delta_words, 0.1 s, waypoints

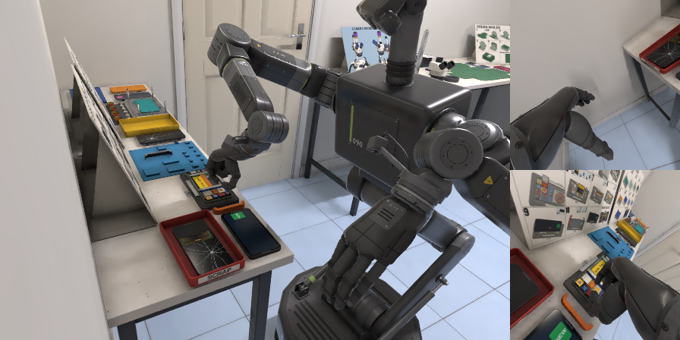R -61 492 781, -10 99 -7, -74 -3 67, 5, tips 18 32 106, 18 62 108, 6 43 74, -10 40 66, -22 39 59. L 180 403 402, 0 100 0, 86 0 52, 96, tips 15 12 123, 21 -106 124, 4 -106 125, -13 -107 122, -28 -104 102. Base. Camera 1341, 3 49 87, 100 -6 0

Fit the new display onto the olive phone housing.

R right 10 near 18 tipaway 1 ccw 10 open 1t500499500i500500500m500500499r500500499l501500500 L right 0 tipaway 0 B500500500
